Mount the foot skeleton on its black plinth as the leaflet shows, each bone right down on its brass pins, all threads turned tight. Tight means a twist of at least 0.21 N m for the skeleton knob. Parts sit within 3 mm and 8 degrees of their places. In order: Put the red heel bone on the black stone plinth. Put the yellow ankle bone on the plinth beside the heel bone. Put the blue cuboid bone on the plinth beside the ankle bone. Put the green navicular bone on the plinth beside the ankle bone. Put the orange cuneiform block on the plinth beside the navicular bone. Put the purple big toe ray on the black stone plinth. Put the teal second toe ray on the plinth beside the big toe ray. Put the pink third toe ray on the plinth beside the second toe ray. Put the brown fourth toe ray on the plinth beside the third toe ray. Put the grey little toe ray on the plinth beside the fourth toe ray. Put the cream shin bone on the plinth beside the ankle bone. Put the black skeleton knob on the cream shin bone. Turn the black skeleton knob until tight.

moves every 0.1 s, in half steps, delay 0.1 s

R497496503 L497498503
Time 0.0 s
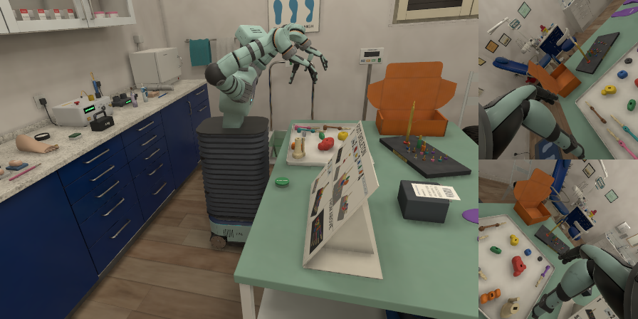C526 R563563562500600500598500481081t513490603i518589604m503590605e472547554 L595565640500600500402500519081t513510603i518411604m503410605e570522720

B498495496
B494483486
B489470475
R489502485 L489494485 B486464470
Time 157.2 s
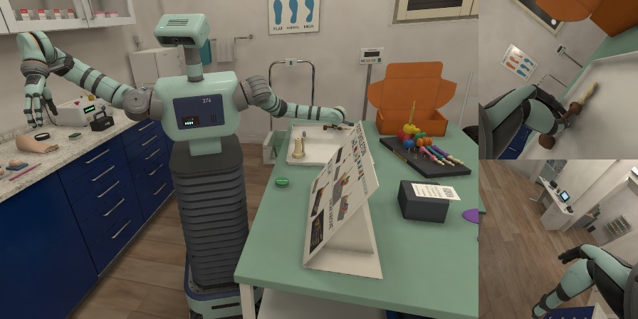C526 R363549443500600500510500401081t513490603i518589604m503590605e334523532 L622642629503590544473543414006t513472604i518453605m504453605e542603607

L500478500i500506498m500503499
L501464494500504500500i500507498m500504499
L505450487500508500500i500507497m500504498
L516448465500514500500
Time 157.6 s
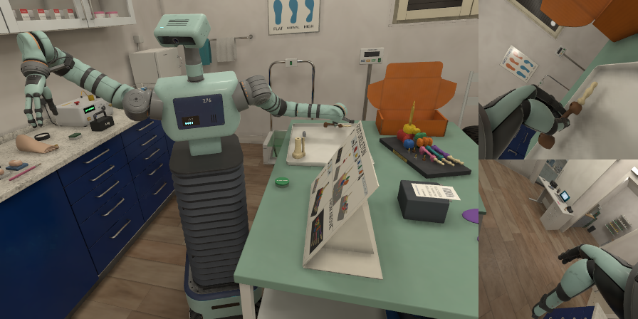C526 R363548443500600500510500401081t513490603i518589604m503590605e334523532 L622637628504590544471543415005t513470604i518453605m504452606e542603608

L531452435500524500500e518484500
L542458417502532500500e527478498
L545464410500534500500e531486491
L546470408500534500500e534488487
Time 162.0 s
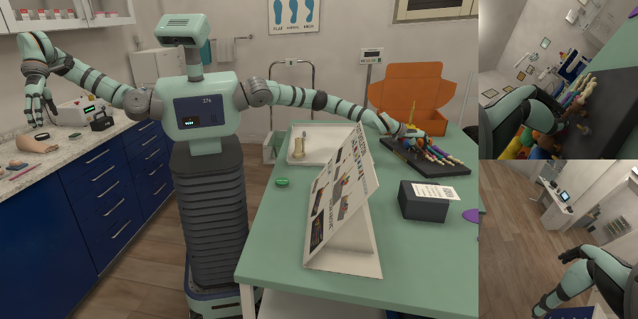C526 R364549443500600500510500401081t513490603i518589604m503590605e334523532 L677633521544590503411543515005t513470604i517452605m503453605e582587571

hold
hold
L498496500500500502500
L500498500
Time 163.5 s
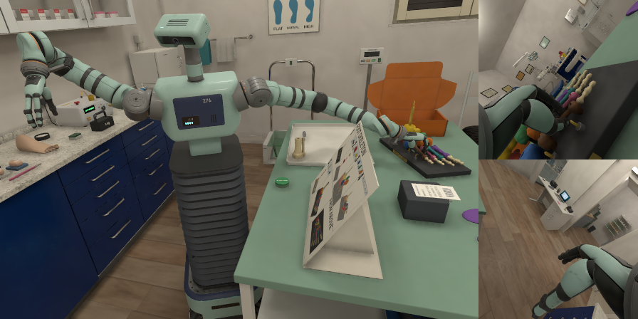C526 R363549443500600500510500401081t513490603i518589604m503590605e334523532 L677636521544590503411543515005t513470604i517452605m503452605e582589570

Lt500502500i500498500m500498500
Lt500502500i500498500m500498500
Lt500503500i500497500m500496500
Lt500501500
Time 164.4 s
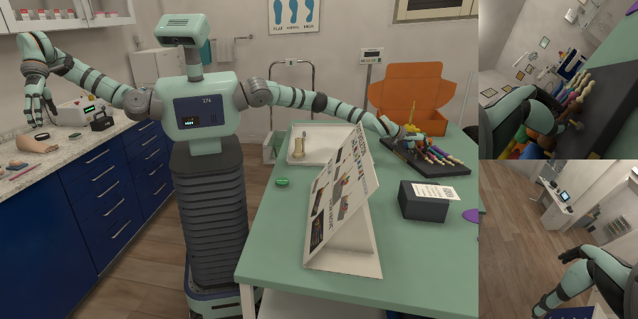C526 R363549443500600500510500401081t513490603i518589604m503590605e334523532 L677636521543590503411543515013t513473604i517447606m503448605e582589570

L493490503m500497501
L487478501
L484466500t500501500i500499500
L480454499t500502500i500498500e499472522
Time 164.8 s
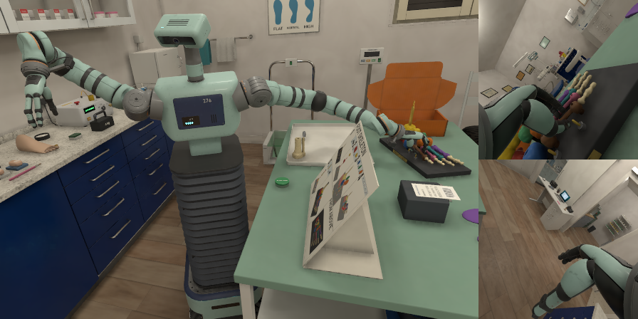C526 R364548443500600500510500401081t513490603i518589604m503590605e334523532 L675634521543590503411543515014t513473604i517447606m503445606e582588572

L475436502500502502500t500506501i500495500m500496500e499456531
L473420508500506502500e498446536
L466412515502510502500
Re500500500 L458410523502512502500t500502500m500499500e479456557
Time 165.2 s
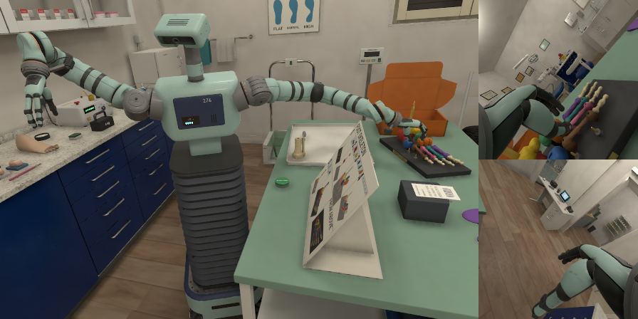C526 R364548443500600500510500401081t513490603i518589604m503590605e333523532 L670619522543590502411542518023t513478605i517443606m503442606e581579579

Re500502502 L450412532499512504500e467490562
L444416536499512504500e462520559
L439422541502514502500e457534554
L436428545502514502500e457540544
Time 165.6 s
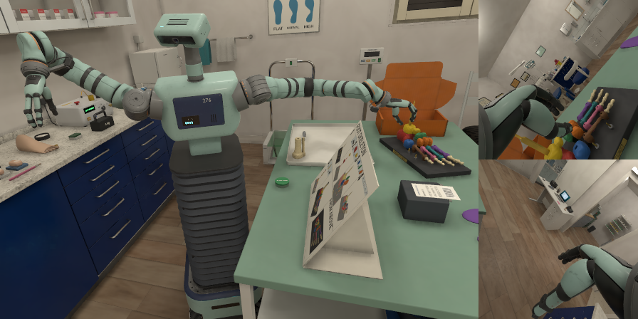C526 R363549443500600500510500401081t513490603i518589604m503590605e333522532 L657599530541591498412540528025t513479605i517442606m503441606e572578594

L433434548501512504500e457548535
L429440549501512504500e458540531
L425448550502512502500e456536529
L424454554503512503500e454524532
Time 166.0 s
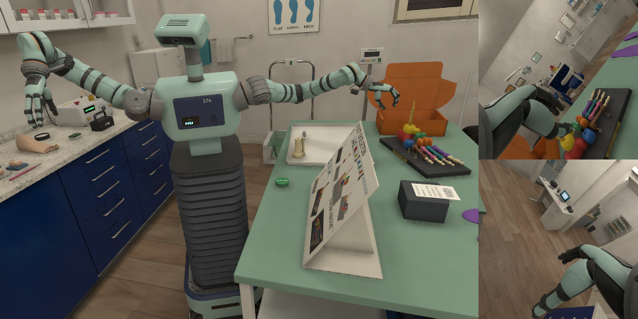C526 R363549443500600500510500401081t513490603i518589604m503590605e334523532 L643587539539592495414538535025t513479605i517442606m503441606e565585600

L421466558503512505500e450524532
L417476559501512504500e441522534
L417490559501512504500e427516541
L419506559503512505500e420526535
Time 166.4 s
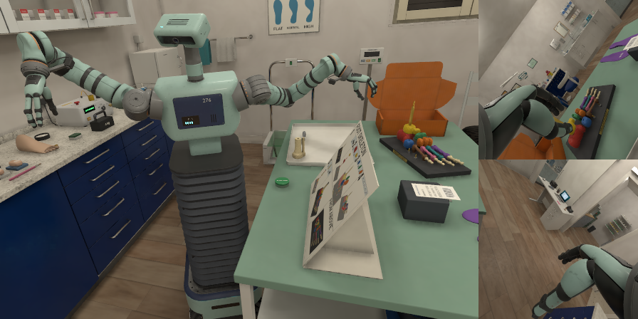C526 R363548443500600500510500401081t513490603i518589604m503590605e333522532 L625581551537593493418536544025t513479605i517442606m503441606e553591608

L421528556503514505500e422556511
L429550551501514506500e416570497
L441568542501512506500e414568489
L454582532501512504500e417568477
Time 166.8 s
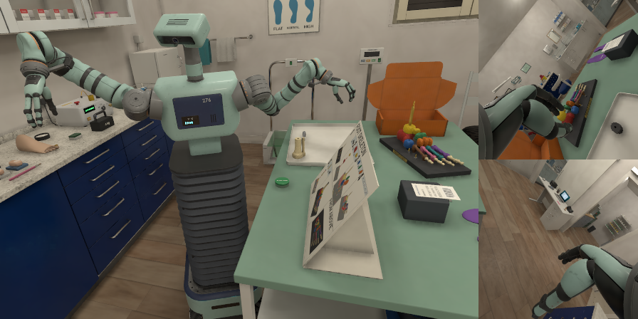C526 R363549443500600500510500401081t513490603i518589604m503590605e333522532 L608589563534594491421534552025t513479605i517442606m503441606e535602611

L466592525501514504500e424568464
L475596519503514505500e437564455
L483592512503512505500e449554453
L490586508501510504500e461544456
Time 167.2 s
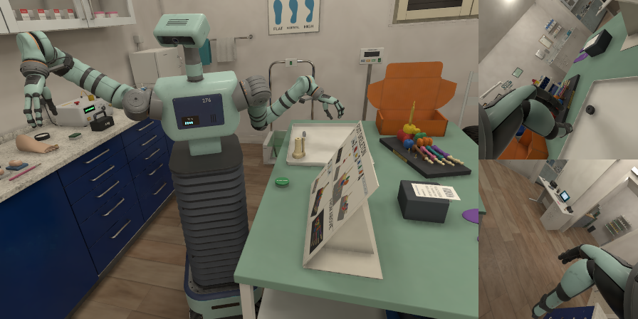C526 R363549443500600500510500401081t513490603i518589604m503590605e333523532 L601612568531594489427531561025t513479605i517442606m503441606e515620601

L495574503501508504500e472534463
L498560502503506503500e480524469
L498542502502506502500e490520473
L500526500e497518477
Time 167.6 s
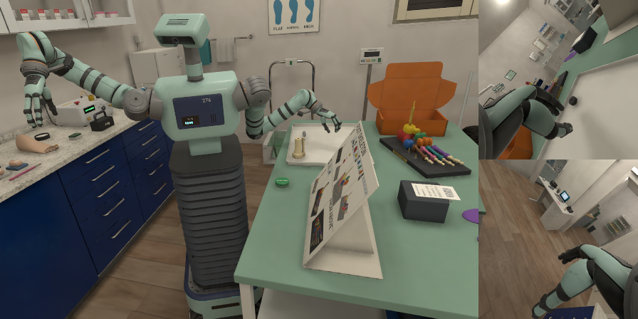C526 R363548443500600500510500401081t513490603i518589604m503590605e333522532 L600625569529595488430530565025t513479605i517442606m503441606e511626594

L500514500e499510485
L500504500502500500500e501502496
Le502500500
hold
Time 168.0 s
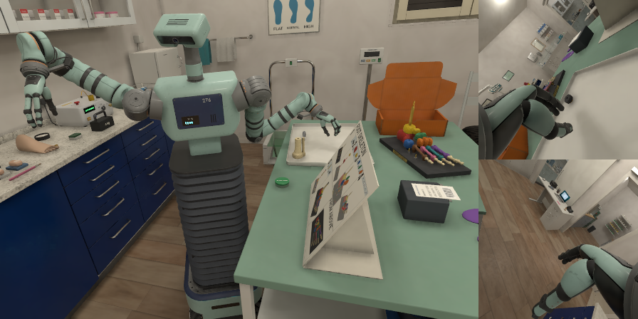C526 R363549443500600500510500401081t513490603i518589604m503590605e333522532 L599628569528595488430529566025t513479605i517442606m503441606e510628591

hold
hold
L502498500
L504498499
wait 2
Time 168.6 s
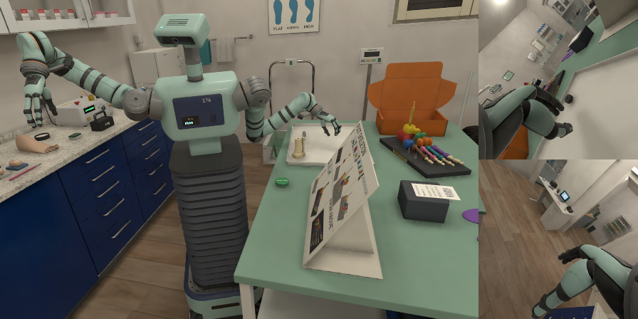C526 R363549443500600500510500401081t513490603i518589604m503590605e333523532 L600627569528595488430529566025t513479605i517442606m503441606e511628591

hold
B501499503
B503496513
B507492528
B512487543
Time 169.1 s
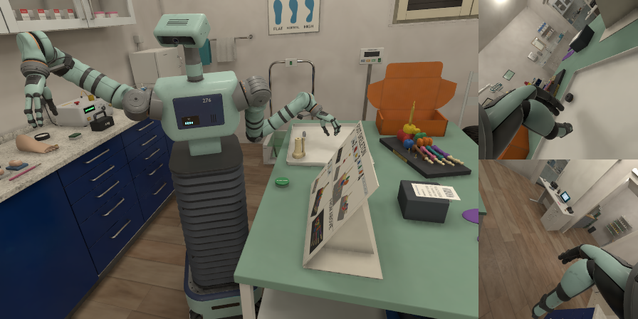C526 R366548440500600500513499401081t513490603i518589604m503590605e333523525 L599628572528595489428529563025t513479605i517442606m503441606e507628592

B516484555
B518482563
L499498496 B518481567
B518481565
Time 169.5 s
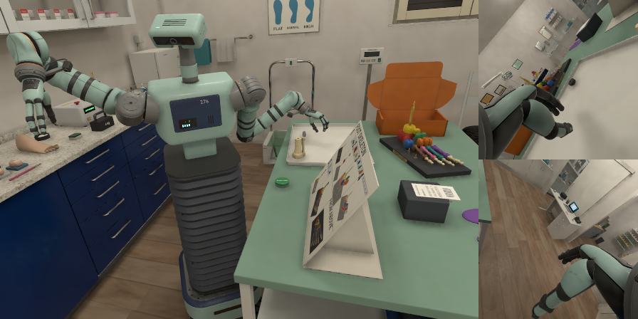C526 R377549421500600500528500404081t513490603i518589604m503590605e332523503 L588627586530595493420529552025t513479605i517442606m503441606e497628593

B516483559
B513486549
B509490534
B505494518
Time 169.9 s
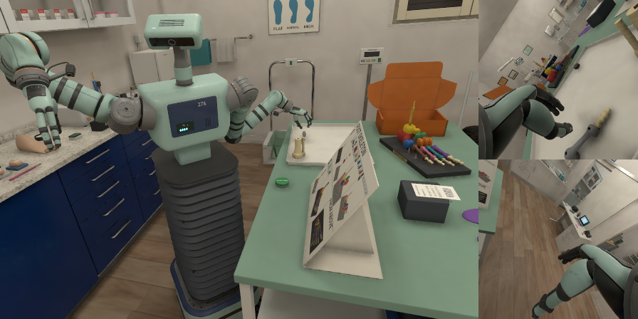C526 R396549400500600500546500411081t513490603i518589604m503590605e337523471 L572627603531595499411529536025t513479605i517442606m503441606e480628591

hold
hold
hold
hold
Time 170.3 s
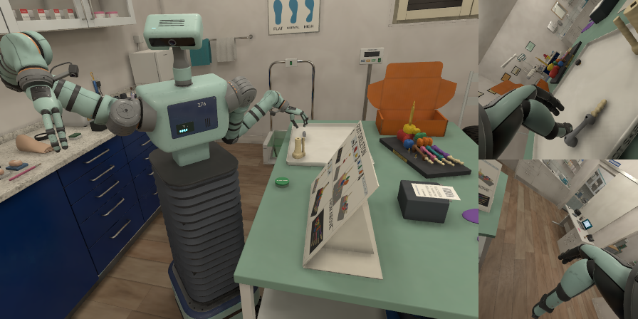C526 R399549398500600500547500412081t513490603i518589604m503590605e338522469 L570628604531595500411529534025t513479605i517442606m503441606e479628591

hold
L500500498
L504510499e512514482
L508524500e524526467
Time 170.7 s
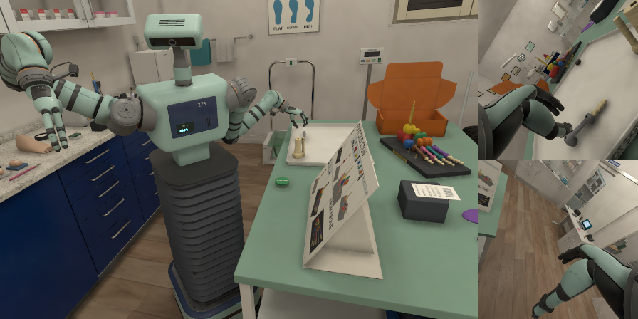C526 R399549398500600500547500412081t513490603i518589604m503590605e337523470 L570628604531595500411529534025t513479605i517442606m503441606e479628591

L512534501e530530458
L514538501e533530454
L513534499e533528454
L511530498e532522458
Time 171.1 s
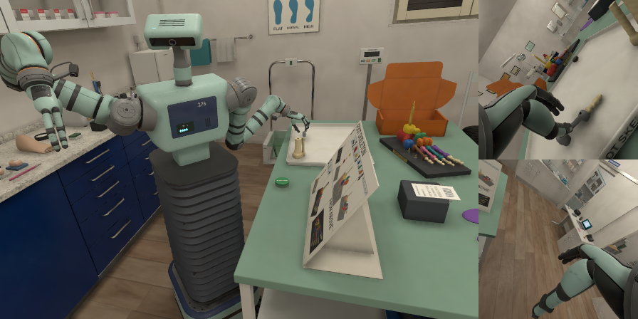C526 R399549398500600500547500412081t513490603i518589604m503590605e337523470 L572635604531595499411529534025t513479605i517442606m503441606e485635582

L508524500e527516465
L508520502e520512474
L506512501e517508481
L502506500e514506485
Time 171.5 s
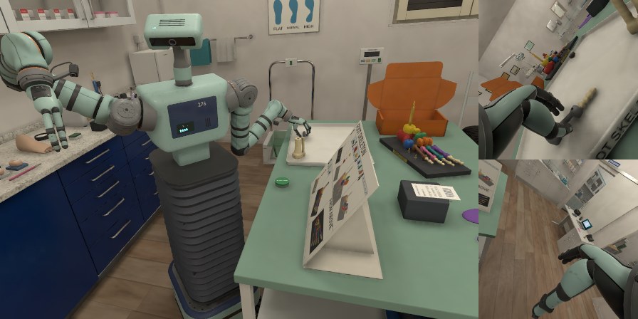C526 R399549398500600500547500412081t513490603i518589604m503590605e337523470 L574641604531595499411529534025t513479605i517442606m503441606e492639574

hold
hold
L502498500
hold
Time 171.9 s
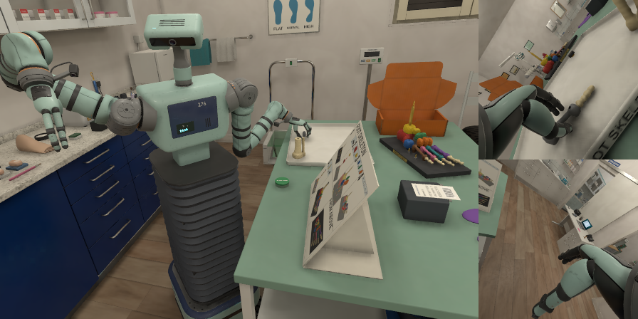C526 R399549398500600500547500412081t513490603i518589604m503590605e337523470 L574642604531595500411529534025t513479605i517442606m503441606e493639573

Lt500496500i500504500m500504500
L500498502t500494500i500506500m500506500
Lt500494500i500506500m500506500
L500498502t500495500i500506500m500506500
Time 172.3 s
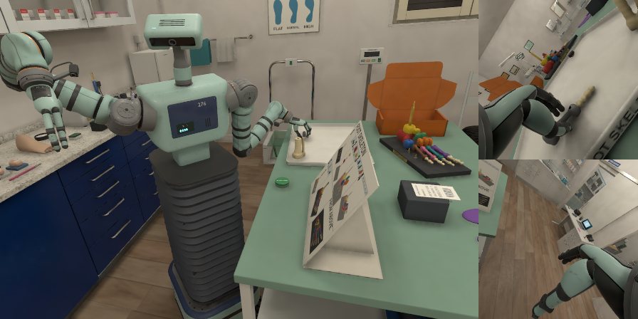C526 R399549398500600500547500412081t513490603i518589604m503590605e337523470 L575642604531595500411529534017t513476605i517446606m503446606e493639573

Lt500495500i500506500m500506500
Lt500495500i500507500m500506500
Lt500495500i500507500m500506500
Lt500497499i500503499m500502499
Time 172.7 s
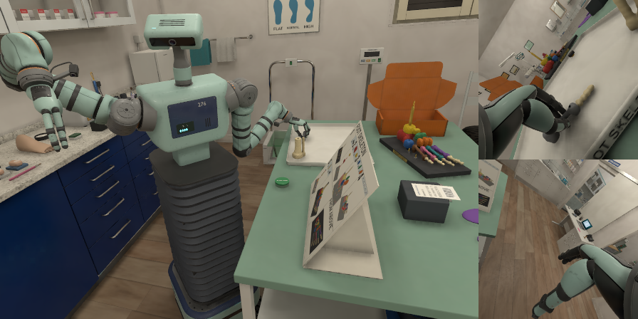C526 R399549398500600500547500412081t513490603i518589604m503590605e337523470 L575642604531595500411529534008t513472605i518451606m503451606e493639573

Lt500492497i500505497m500502498
Lt501488495i499508496m501503497
L502496502t501486495
L500486502t501488496
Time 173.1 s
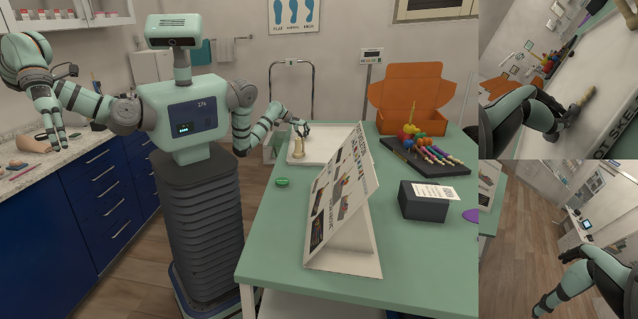C526 R399549398500600500547500412081t513490603i518589604m503590605e337523470 L575642604531595500411529534005t513471605i517453606m503452605e493639573

L500472500i500508497
L502454500500498498500m500504499
L504438501500496498500e507488532
L514420501500490500500e520484546
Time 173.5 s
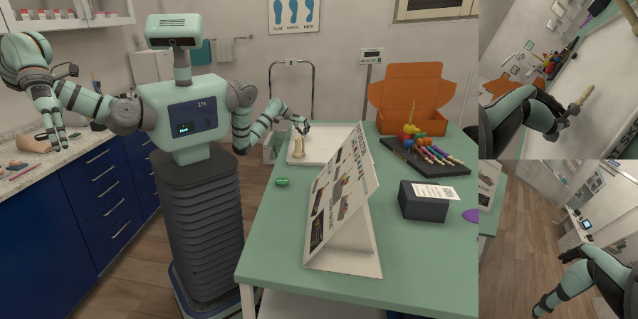C526 R399549398500600500547500412081t513490603i518589604m503590605e337523470 L575636604531595500410529534005t513470604i518453606m504452605e493638577

L529406500500486500500e533474561
L545406494498484500500e549468565
L556412488498482500500e563464558
L565420478500482500500e574464546
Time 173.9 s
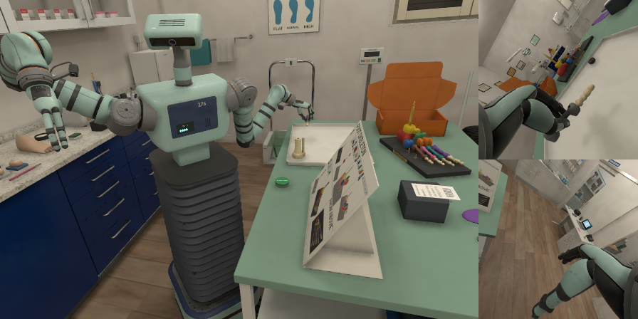C526 R399549398500600500547500412081t513490603i518589604m503590605e337523470 L582615604530595504407529523005t513470604i518453606m504452606e504630592

L569428467500482498500e581464531
L572438453500482498500e584466517
L575448443500482498500e585468503
L574458437500482498500e587470489
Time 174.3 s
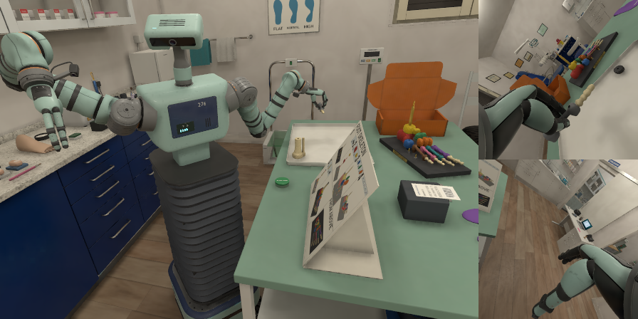C526 R399549399500600500547500412081t513490603i518589604m503590605e337523470 L596602597529595508405528512005t513470604i518453606m504452606e518624597

L571464430498480498500t502489497e585472478
L568472425498480498500e581474467
L567478421500480498500e579474459
L568484419500480498500
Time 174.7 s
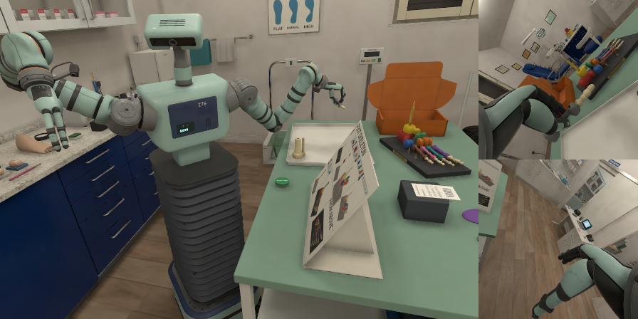C526 R399549398500600500547500412081t513490603i518589604m503590605e337523470 L612594582528595512404529497005t513471605i518453606m504452606e537617593

L566492419500480500500
L566496419498478500500
L569502422498478498500
L573508424500478498500
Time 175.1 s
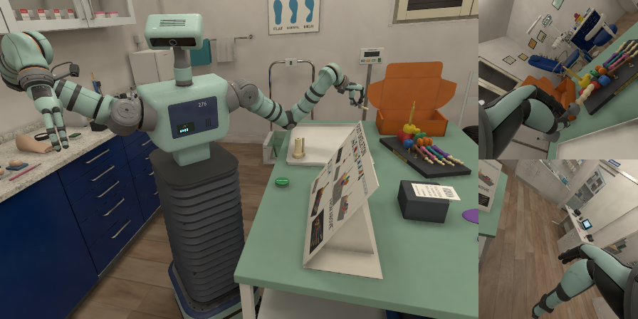C526 R399549398500600500547500412081t513490603i518589604m503590605e337523470 L627593564525595517406528481005t513471605i518453606m504452606e553611582

L574514429500478498500
L578524436498478498500e544460444
L580532445498478498500e539456445
L574538462498480498500e533460446
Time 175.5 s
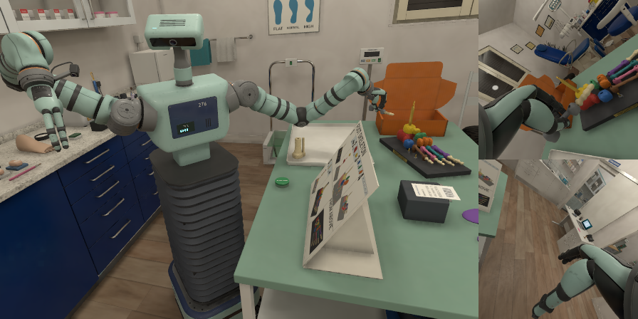C526 R399549398500600500547500412081t513490603i518589604m503590605e337523470 L644596549522595522411529465005t513471605i518453606m504452606e564603568

L565544474498482500500e526466451
L550546487498484500500
L534542494498488498500
L517534498498492498500
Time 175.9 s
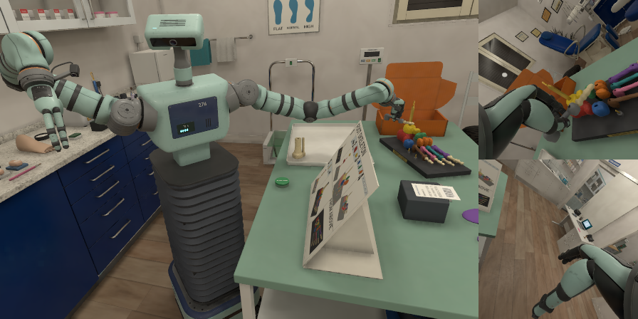C526 R399549398500600500547500412081t513490603i518589604m503590605e337523470 L659606543518595525418529451005t513471605i518453606m504452606e570594557

L504524499498496500500
L500512500
Lt502488496m500504498
L498500500500500498500
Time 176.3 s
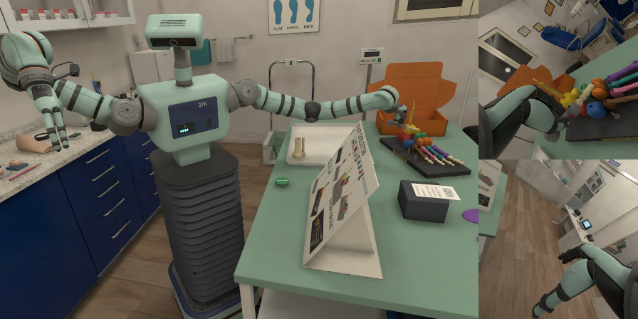C526 R399548398500600500547500412081t513490603i518589604m503590605e337523470 L662612543518595525420529447005t513471605i518453606m504452606e571594554

L498498500
hold
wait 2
L496496501
L495496503
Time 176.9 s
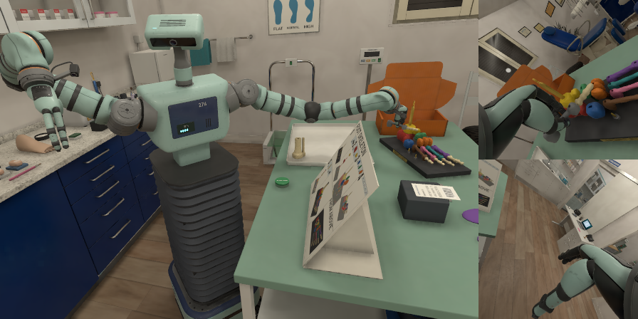C526 R399549398500600500547500412081t513490603i518589604m503590605e337523470 L662612542518595525420530447005t514471605i518453606m504453605e571594554

hold
hold
hold
B499501499
